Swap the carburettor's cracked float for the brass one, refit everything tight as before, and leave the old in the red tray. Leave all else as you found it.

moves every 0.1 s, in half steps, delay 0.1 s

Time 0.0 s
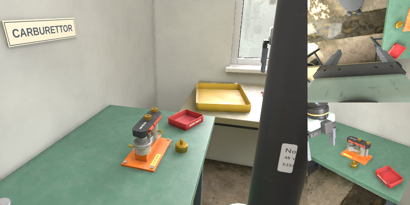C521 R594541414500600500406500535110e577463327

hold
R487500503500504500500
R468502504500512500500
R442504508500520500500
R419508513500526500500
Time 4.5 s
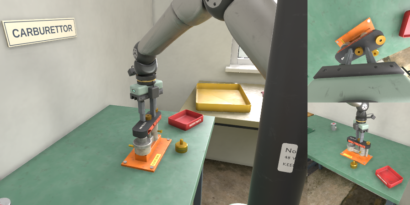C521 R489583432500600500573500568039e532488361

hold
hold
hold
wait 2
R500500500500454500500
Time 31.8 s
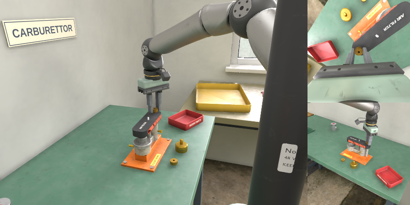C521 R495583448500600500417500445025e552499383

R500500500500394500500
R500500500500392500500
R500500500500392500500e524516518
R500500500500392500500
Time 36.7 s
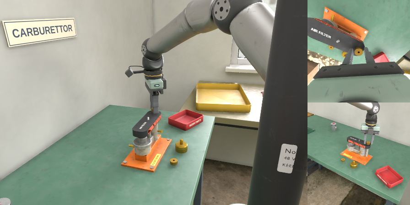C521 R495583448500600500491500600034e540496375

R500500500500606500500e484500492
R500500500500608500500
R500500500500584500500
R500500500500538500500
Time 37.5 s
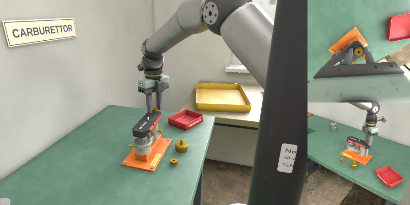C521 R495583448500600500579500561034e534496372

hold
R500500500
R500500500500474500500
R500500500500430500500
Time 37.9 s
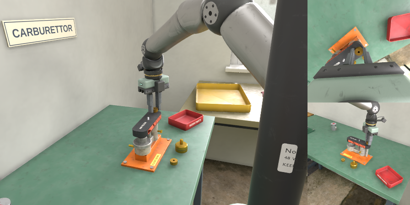C521 R495583448500600500579500561025e534496372

R500500500500402500500
R500500500500394500500
R500500500500392500500
R500500500500392500500
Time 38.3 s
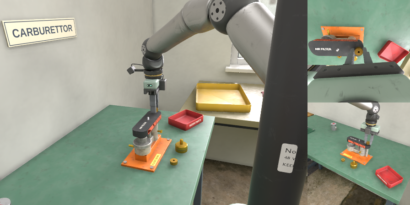C521 R495583448500600500514500599025e538496374

R500500500500392500500
R500500500500392500500
R500500500500392500500
R500500500500392500500
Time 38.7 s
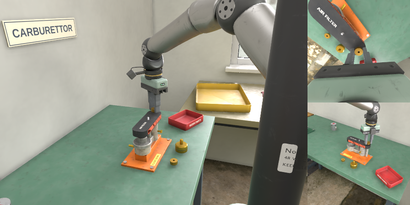C521 R495583448500600500436500577025e543496377

R500500500500392500500
R500500500500392500500e529506517
R500500500500392500500
R500500500500392500500
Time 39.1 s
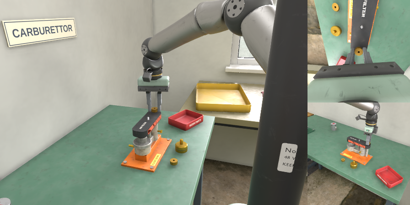C521 R495583448500600500400500504025e548497380

R500500500500392500500
R500500500500392500500
R500500500500392500500
R500500500500392500500
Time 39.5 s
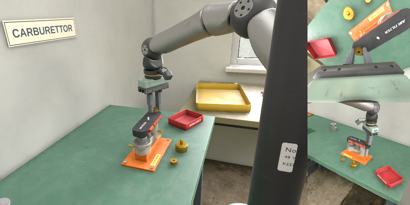C521 R495583448500600500430500429025e553499383

R500500500500392500500
R500500500500392500500
R500500500500392500500e524518518
R500500500500392500500
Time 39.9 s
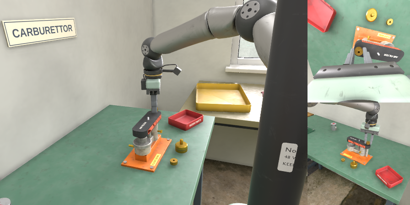C521 R495583448500600500505500400025e557501386

R500502500500394500500
R500500500500392500500
R500500500500392500500
R500500500500392500500
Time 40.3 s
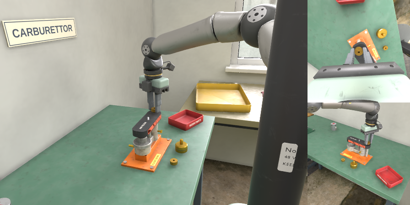C521 R495583448500600500577500437025e562505390

R500500500500392500500
R500500500500392500500e516524516
R500502500500392500500
R500500500500392500500
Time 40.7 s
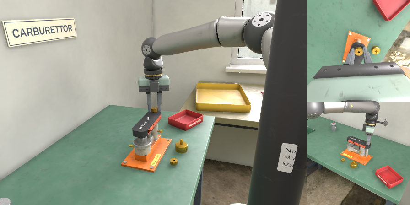C521 R495582448500600500599500515025e565509393

R500500500500418500500
R500500500500462500500
hold
hold
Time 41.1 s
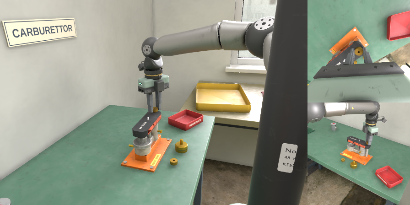C521 R495582448500600500581500559025e567512395

R500502500500500500510
R500502500500500500509
hold
hold
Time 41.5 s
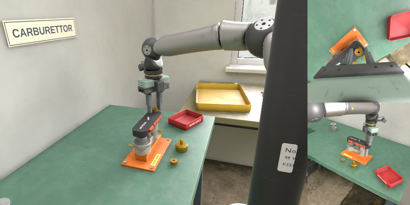C521 R495583448500600500581500559034e567513395

R500498500500508500500
R500498500500546500500
R500500500500586500500
R498502500500604500500e488486491
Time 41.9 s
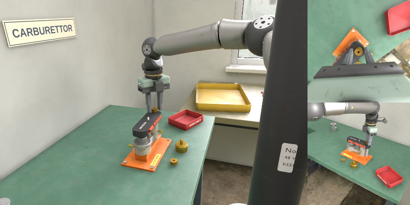C521 R495582448500600500593500537034e567511394

R500500500500608500500
R500500500500608500500
R500500500500608500500
R502500500500608500500
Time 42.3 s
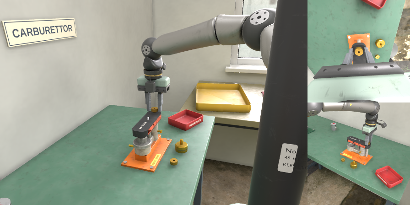C521 R495583448500600500590500457034e564508392

R500498500500608500500
R500498500500608500500e484486488
R500500500500608500500
R502502500500608500500
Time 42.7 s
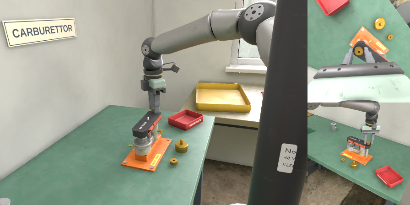C521 R495583448500600500529500404034e560504388

R498500500500608500500
R498498500500608500500
R500500500500608500500
R500500500500608500500
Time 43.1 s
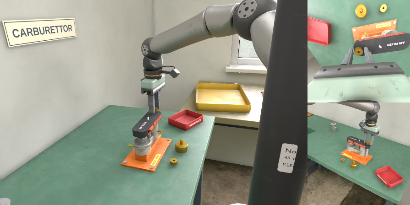C521 R495583448500600500448500415034e555500385

R500500500500608500500
R500500500500606500500e486494490
R500500500500606502500
R502500500500608502500
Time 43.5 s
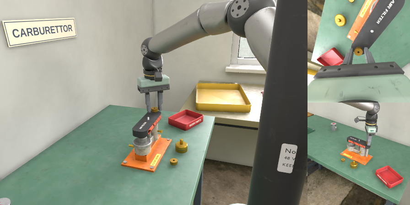C521 R495583448500600500402500481034e551498382

R499500498500608500500
R500500500500608500500
R500500500500608500500
R500500500500608500500
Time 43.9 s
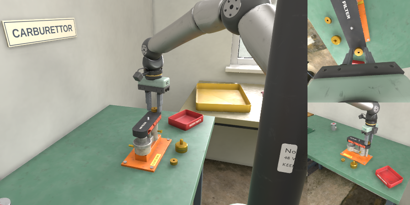C521 R495583448500600500420500560034e546496379

R500500500500608500500
R502500500500608500500
R500500500500606500500
R498500500500606500500
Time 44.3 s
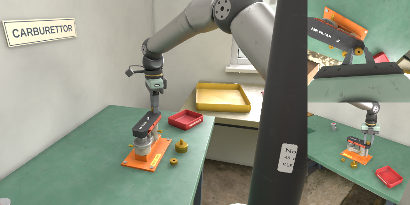C521 R495583448500600500490500600034e541495375

R500500500500608500500
R500500500500608500500
R500500500500600500500e485502492
R500500500500562500500
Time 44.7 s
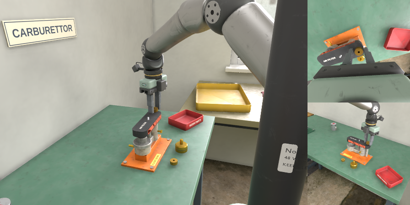C521 R495583448500600500567500575034e535496372

hold
R500500500500502500500
R500500500500500500466
hold
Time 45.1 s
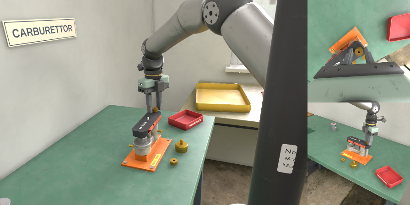C521 R495583448500600500579500561031e535496372

hold
hold
R500500500500492500500
R500500500500454500500
R500500500500412500500
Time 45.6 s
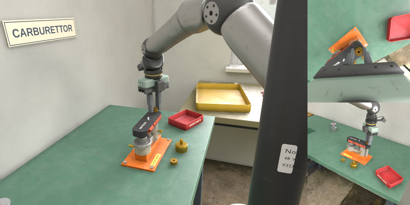C521 R495583448500600500577500563025e535496372

R500500500500394500500
R500500500500392500500
R500500500500392500500
R500500500500392500500
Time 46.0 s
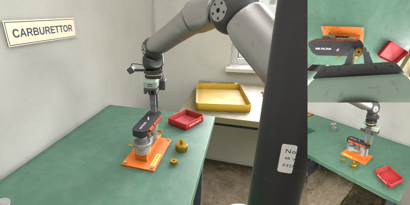C521 R495582448500600500514500599025e539496374

R500500500500394500500
R500500500500392500500
R500500500500392500500
R500500500500392500500
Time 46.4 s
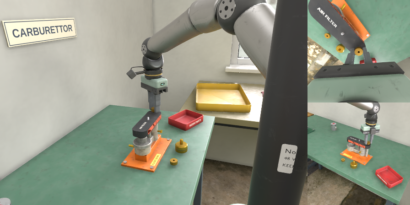C521 R495582448500600500445500583025e544496377

R500500500500392500500
R500500500500392500500e527506517
R500500500500392500500
R500500500500392500500
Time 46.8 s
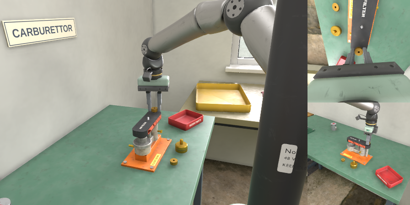C521 R495582448500600500400500504025e549497381

R500500500500392500500
R500500500500392500500
R500500500500394500500
R500500500500394500500
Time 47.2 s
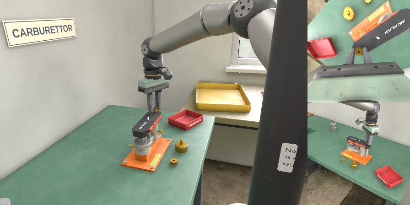C521 R495582448500600500430500429025e553499384

R500498500500392500500
R500498500500392500500e525516517
R500498500500392500500
R500498500500392500500
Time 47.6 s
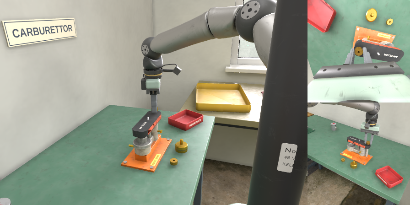C521 R495582448500600500505500400025e558502387

R500496500500392500500
R500496500500392500500
R500498500500392500500
R500502500500392500500
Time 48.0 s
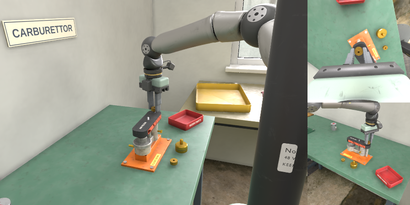C521 R495582448500600500577500437025e562505390

R500500500500392500500e518524517
R500500500500392500500
R500500500500394500500
R500500500500400500500
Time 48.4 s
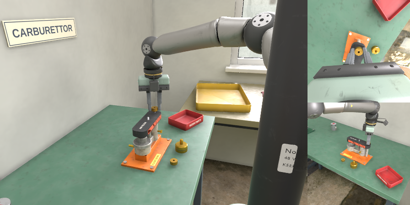C521 R495582448500600500599500515025e566510393

R500500500500438500500
hold
R500498500500498500500
R500500500
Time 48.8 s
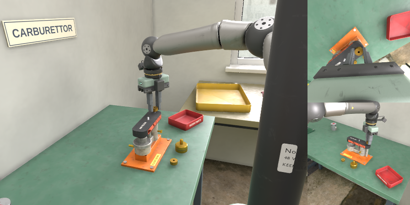C521 R495582448500600500581500559025e567512395

R500498500500504500500
R502486500500522500500
R508476502500544500500
R530480512500572500500
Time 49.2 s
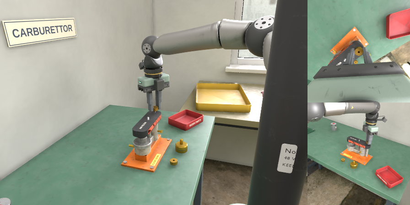C521 R495581448500600500585500553025e567511394

R554494522500594500500e527480490
R574518527500602500500e538488495
R579542530500602500500
R568568525500602500500
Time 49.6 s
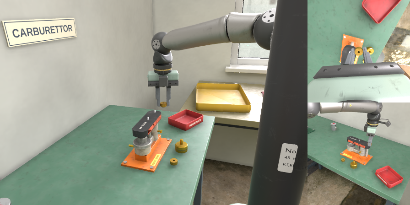C521 R506580452500600500599500489025e572507392

R551586519500602500500
R535596515500602500500
R523600508500598500500
R512588503500578500500
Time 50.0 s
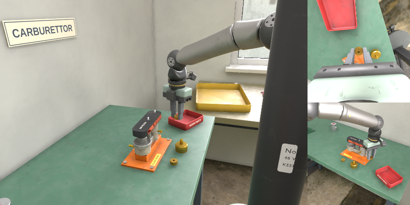C521 R518598457500600500562500422025e575509393

R504570501500552500500
R502548500500526500500
R500530500500508500514
R500514500500502500500
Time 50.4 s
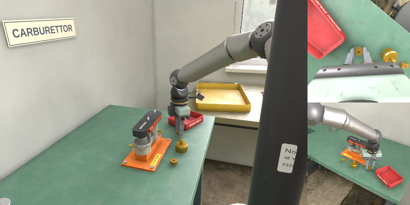C521 R520614458500600500524500403025e572514396

hold
R500498500
hold
hold
R500478500500520500500
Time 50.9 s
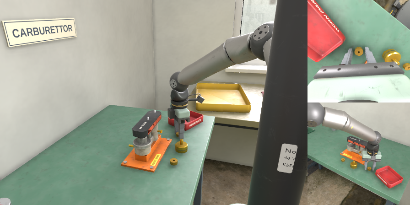C521 R519616457500600500523500403039e571515396

R500452500500544500500
R497424497500566500500e494456476
R493406494500584500500
R486398488500592500500
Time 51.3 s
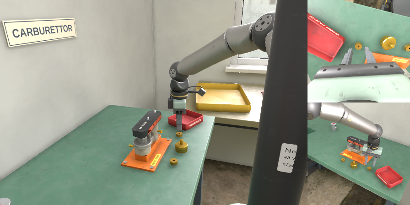C521 R519603457500600500484500401039e570509393

R476398480500592500533
R463404468498592500500
R447418456498592500500
R433444446500594500500
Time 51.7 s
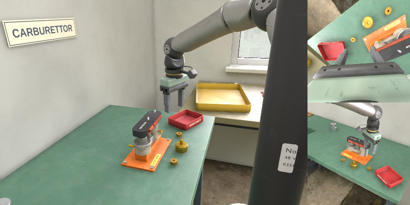C521 R512581451500600500423500436072e564496383

R425470436500594500500
R420496433498592500500
R423516435498590500500
R442524450500574500500
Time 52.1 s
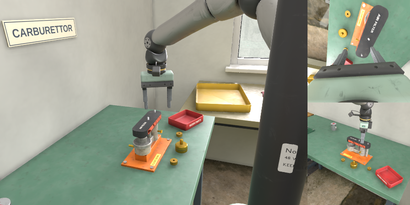C521 R496576437500600500400500502072e553488373

R463522468500552500500
R483514485500528500500e492502500
R495506497e503502503
hold
